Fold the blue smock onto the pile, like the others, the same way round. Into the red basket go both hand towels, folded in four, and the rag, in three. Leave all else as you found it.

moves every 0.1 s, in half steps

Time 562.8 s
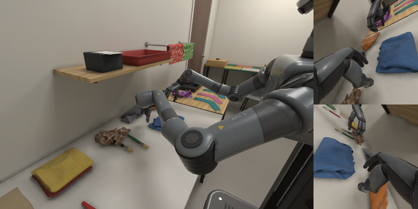C526 R527607489484598494409483462050t517513623i527580624m506580625r484580621e634584465 L488607426498598517505517402050t517487624i527420625m506420624r484420621e525564313

hold
hold
R495500493499506497500t500503500i500497500m500497500r500497500 L505500507498494499500t500496500i500503500m500502500r500503500
R490500484497512496500t500505500i500495500m500495500r500495500 L509502513497488496500t500495500i500505500m500505500r500505500
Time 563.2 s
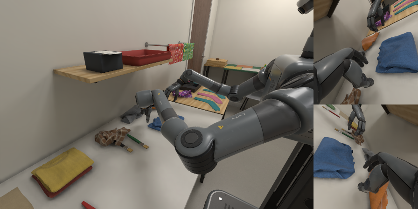C526 R527607488484599494409483463050t517514623i527580624m506580625r485579621e634584465 L488607427498599517507517402049t517486624i526421625m506420624r484420621e525564313

R486502478497520496500 L514504520496480494500
R484504474496526494500t500505500i500498500m500499500 L516504526496474494500t500491499i500504500m500502500
R481508471497528492500t501514498i499493499m500497499 L519506529496472496500t500499500i500501500m500501500
R481508471496528494500t500502500i500499500m500499500 L519510529496472496500
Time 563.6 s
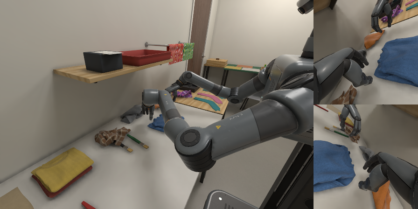C526 R524608483487599494403487480037t517521623i526575624m506576624r485575621e633587461 L492608432500599514524513404037t517478623i526426625m506424624r485424621e526567317

R482512469496528494500t500497500e487518471 L519512529496472494500i500499500
R481514471496528494500t499493501 L517514529496472494500
R481520471496528494500 L518520527495474493500
R483526471496528494500 L520526528495474493500
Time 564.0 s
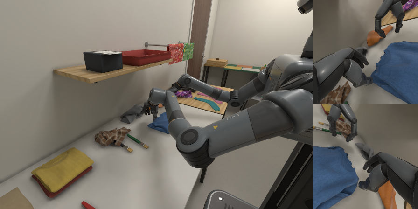C526 R520611477491599493400491501039t517519624i526575624m506575625r485575621e630591455 L496611438503599511544508410040t517481624i526425625m506425624r485424621e529572324

R484534474496526494500 L519532525496474494500
R488542479496522494500 L516540517496476496500
R494548486497514496500 L509548509497484496500
R498550495 L504548504
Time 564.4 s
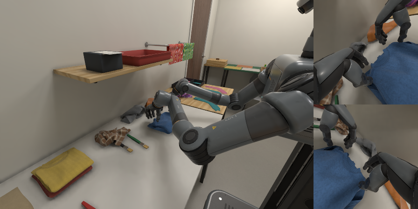C526 R517620472494599491402496517040t517519624i526575624m506575625r485575621e629593450 L499620442506599509558504419040t517481624i526425625m506425624r485424621e533576330

R500540500 L502540501
R500528500 L502528501
R501514498 L500514500
hold
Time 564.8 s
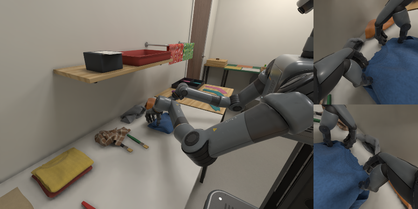C526 R517627472494599491402496518040t517519624i526575624m506575625r485575621e629594449 L499626442506599509559504419040t517481624i526425625m506425624r485424621e534579331

hold
R500500500
hold
Rt500504500i500498500m500497500r500496500 Lt500496500i500503500m500502500r500503500
Rt500506500i500496500m500495500r501494500 Lt500494500i500505500m500504500r500505500
Rm500495500 Lm500504500
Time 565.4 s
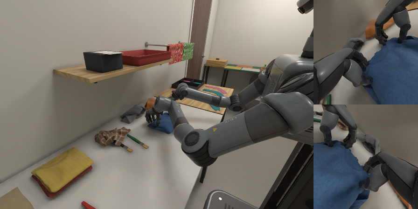C526 R517627472494599491402496518035t517521624i526573624m506572625r485572621e629594449 L499626442506599509559504419035t517478624i526428625m506427624r485427621e534579331

Rt500505500i500496500m500495500r501494500 Lt500495500i500505500m500504500r500505500
Rt500504500i500496500m500495500r501494500 Lt500495500i500505500m500504500r500505500
Rt500504500i500496500m500495500r501494500 Lt500495500i500505500m500504500r500505500
Rt500504500i500496500m500495500r501494499 Lt500496500i500505500m500504500r500505500
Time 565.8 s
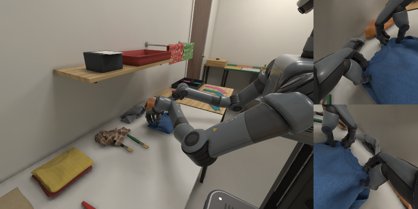C526 R517627472494599491402496518024t517527624i525568624m506566625r486564621e629594449 L499626442506599509559504419023t517472624i525434625m506432624r486433621e534579330

Rt500504500i500496500m500495500r501494499 Lt500495500i500505500m500504500r500505500
Rt500505500i500496500m500495500r501494500 Lt500495500i500505500m500504500r500505500
Rt500505500i500496500m500495500 Lt500495500i500505500m500504501r500505500
Rt500505500i500496500m500495500r500495500 Lt500495500i500505500m500504501r500505500
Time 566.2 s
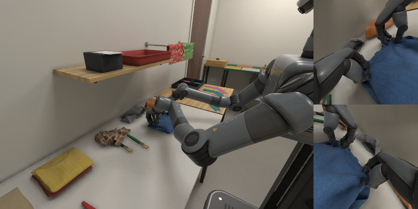C526 R517627472494599491402496518014t517532624i525563624m506560625r486558621e629594449 L499626442506599509559504419012t517467624i525439625m506436624r486439621e534579330

Rt500505500i500496500m500495500r500494500 Lt500495500i499505500m500505500r500505500
Rt500505500i500496500m500494500 Lt500495500i499506500m500506500r500505500
Rt500506500i500496500m500494500r500495500 Lt500494500i499506500m500506500r500505500
Rt500506499i500496500m500494499r500495500 Lt500494500i499506500m500506500r500505500
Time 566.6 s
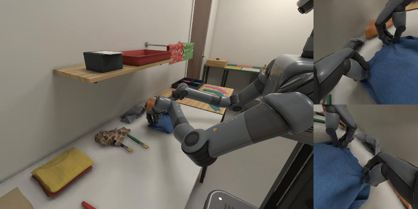C526 R517627472494599491402496518002t517537624i525559624m506554625r487552621e629594449 L499626442506599509559504419001t517462624i524445625m506443625r487445621e534579330

Rt500506499i500496500m500494499 Lt500494499i499507498m500506499r500505500
Rt500506499i500495500m500494499 Lt500492499i499507498m500507499r500505500
Rt500506500i500495500m500495499 Lt500495499i500504499m500507500r500505500
Rt500501500i500495500m500498499 Lt501494498m500502499
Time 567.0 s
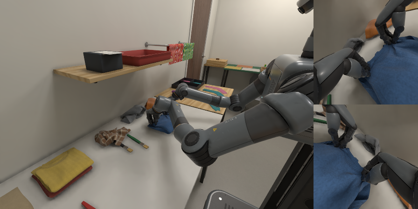C526 R517627472494599491402496518000t517539625i524554625m506552626r487548621e629594449 L499626442506599509558504419000t516462625i524446626m506447626r487451621e534579330

Rt500501499i500495499 Lt503477492i499514495m500506496
Rt500505498i500497499m500496498 Lt505462483i498522490m500511493
Rt502521493i499492496m500492496 Lt508452474i498528486m500514492
Rt504535484i499484492m500488494
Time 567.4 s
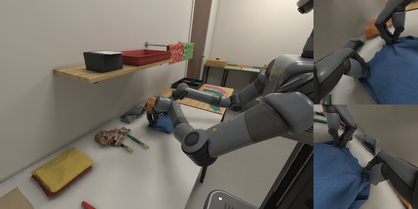C526 R517627472494599491402496518000t517540624i524550624m506552626r487548621e629594449 L499626442506599509558504419000t516459625i524447626m506447626r487453621e534579331

Rt507544475i498478488m500484491 Lt508454474
Rt507542475
hold
Rt508537477
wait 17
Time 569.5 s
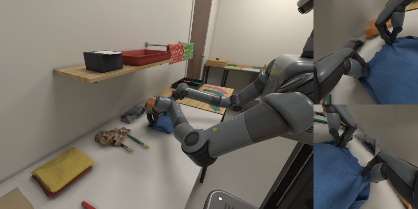C526 R517627472494599491402496518000t515547622i524552625m506550625r487548621e629594449 L499626442506599509558504419000t515459625i524447626m506447626r487453621e534579330

R504484497 L504486497
R506468496 L507470495
R509462495 L509462495e489488490
R509462495 L509464495e488486492
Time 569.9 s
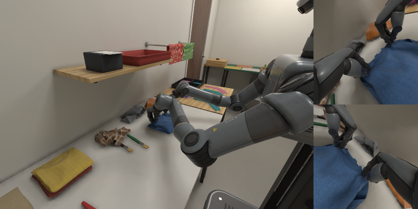C526 R518621471494599491402495518000t515547622i524552625m506550625r487548621e630594449 L500621441506599509558504419000t515459625i524447626m506447626r487453621e533577329

R509462495 L507464495
R506466496 L506466496
R504478497 L505478498
Rt502495501i500499500m500502499r500504500
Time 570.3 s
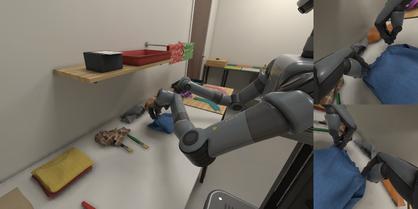C526 R520615471494599491402495518000t515547622i524552625m506550625r487548621e630594450 L502615441505599509558504419000t515459625i524447626m506447626r487453621e532576328

Ri500499500
Ri500499500m500501499
Rt501510496i499493497m500497498r500501500
Rt502514494i499492496m500496498
Rt501509497i500495498m500497499
Rt501503499i500498500m500499500
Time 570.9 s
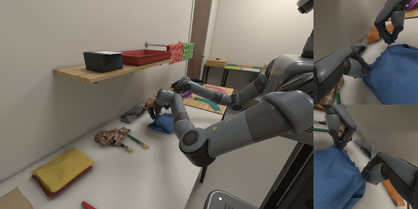C526 R520615471494599491402496518000t516543623i524552625m506551625r487552621e630594450 L502615441506599509558504419000t515459625i524447626m506447626r487453621e532575328

Rt501502499i500499500
R498500499t501497500i500503500m500504500r500504500
R494502499t500486501i501515502m500509500r499512501
R490504497t500477501i502521501m500520501r498522500
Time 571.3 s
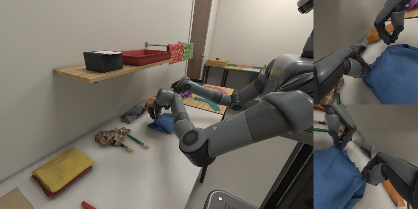C526 R519615471494599491402496518000t516539623i524557626m506555625r487556621e630594450 L502615441506599509558504419000t515459625i524447626m506447626r487453621e532575328

R486506497t500478500i502519500m500521500
R486506497i501512498r499512499
R487508498m500508499r499506500
R488510496m500503500r500503500
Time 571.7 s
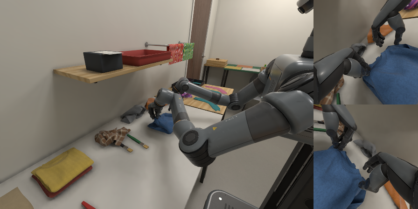C526 R516616470494599491402496518041t516518623i526576625m506575625r485575621e627593450 L502615441506599509558504419000t515459625i524447626m506447626r487453621e532576328

R490512497t501500500i500500499m500501500
R493516496i500499500
R495516497
R496514498
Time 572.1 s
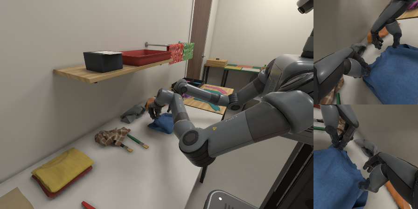C526 R514620470494599491402496518042t517518623i526576625m506576625r485576621e626593449 L502615441506599509558504419000t515459625i524447626m506447626r487453621e532576328

R498510499
hold
hold
hold
